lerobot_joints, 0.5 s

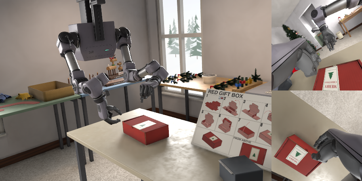R joints 33 2 76 25 -105 95, 587 -177 906, 2 87 -50, 6 -50 -86, 21, tips 15 29 124, 22 64 126, 5 65 126, -11 40 66, -27 38 59. L joints 29 -13 83 49 -81 -61, 596 -20 963, 16 -47 -87, -28 82 -50, 0, tips 20 -43 80, 20 -44 123, 5 -43 75, -11 -40 66, -27 -37 60. Torso joints 494. Base. Camera 1779 -820 1366, -82 53 -23, 56 83 -9
{"right_j1.pos": 33.0, "right_j2.pos": 1.7, "right_j3.pos": 76.3, "right_j4.pos": 25.4, "right_j5.pos": -105.0, "right_j6.pos": 95.3, "right_grip.pos": 21, "right_thumb_x.pos": 15.2, "right_thumb_y.pos": 28.9, "right_thumb_z.pos": 124.5, "right_index_x.pos": 22.0, "right_index_y.pos": 64.1, "right_index_z.pos": 125.7, "right_middle_x.pos": 5.0, "right_middle_y.pos": 64.7, "right_middle_z.pos": 125.6, "right_ring_x.pos": -11.3, "right_ring_y.pos": 40.2, "right_ring_z.pos": 65.8, "right_little_x.pos": -27.1, "right_little_y.pos": 37.9, "right_little_z.pos": 59.2, "left_j1.pos": 29.4, "left_j2.pos": -12.7, "left_j3.pos": 83.0, "left_j4.pos": 48.6, "left_j5.pos": -81.4, "left_j6.pos": -61.0, "left_grip.pos": 0, "left_thumb_x.pos": 20.5, "left_thumb_y.pos": -43.3, "left_thumb_z.pos": 80.5, "left_index_x.pos": 20.1, "left_index_y.pos": -44.1, "left_index_z.pos": 123.3, "left_middle_x.pos": 5.0, "left_middle_y.pos": -43.5, "left_middle_z.pos": 74.6, "left_ring_x.pos": -11.3, "left_ring_y.pos": -40.3, "left_ring_z.pos": 66.4, "left_little_x.pos": -27.0, "left_little_y.pos": -37.3, "left_little_z.pos": 59.7, "t1.pos": 494.0, "forward.pos": 0.0, "left.pos": 0.0, "turn_left.pos": 0.0}

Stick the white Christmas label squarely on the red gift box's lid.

{"done": true}
